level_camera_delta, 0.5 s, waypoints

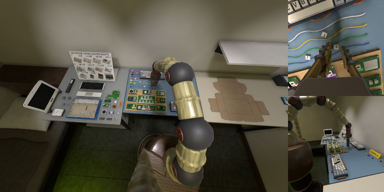R 111 875 572, 0 100 0, 95 0 -32, 26. Base. Camera 919, 0 90 44, 100 0 0

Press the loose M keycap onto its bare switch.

R500509499500500500500 B500500500
